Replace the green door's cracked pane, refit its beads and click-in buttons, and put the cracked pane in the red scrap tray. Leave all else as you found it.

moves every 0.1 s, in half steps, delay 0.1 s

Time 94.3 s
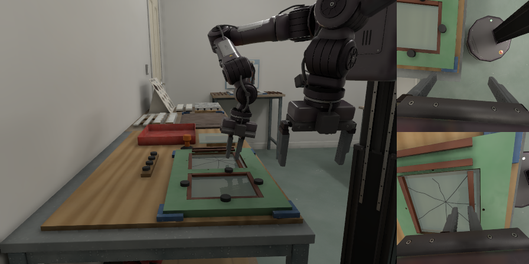C513 R527573463481598500598519502020e525471528 L558549382500598520600500502110e609444329

R503490503499500497500
R513486501500500489500
R522490500501500481500
R526498500501500477500
R522502498500500480500e497494497
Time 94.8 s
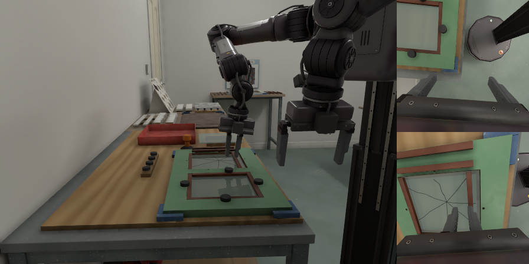C513 R527571463487599500599513502020e525470529 L558549383500598520600500502110e610444328

R515500500499500487500
R508498501499500493500
hold
hold
hold
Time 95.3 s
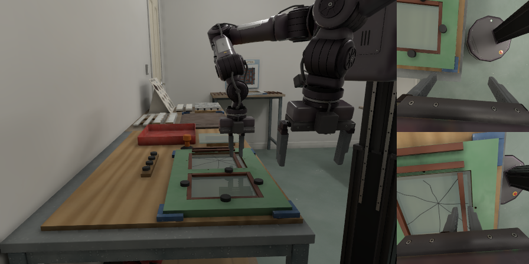C513 R531572463500600500600500502020e525470530 L558549383500598520600500502110e610444328

R503508499
R503516497
R503518499
R503516499
hold
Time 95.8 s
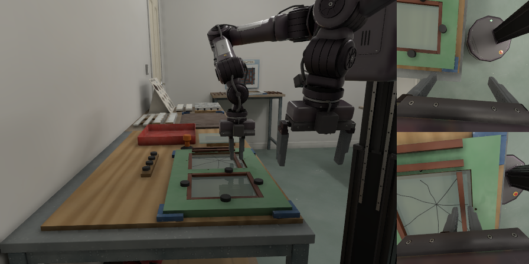C513 R531574463500600500600500502020e525471529 L558549383500598520600500502110e610444328

hold
R504498502502500501480
hold
R502500501500500500500
hold
